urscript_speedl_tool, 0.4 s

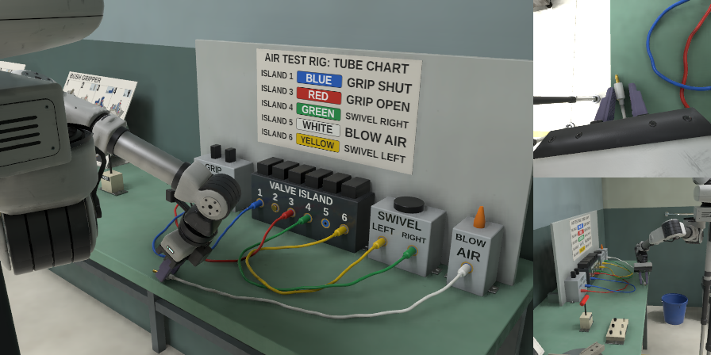R -197 505 908, -50 81 30, 51 0 86, 24. Base. Camera 521, 0 33 95, 100 1 0

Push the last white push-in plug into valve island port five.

speedl(in_tool([0.002, 0.000, -0.003, 0.00, 0.00, 0.00]), a=5)
rq_move(254)
set_base([0.000, 0.000, 0.000])
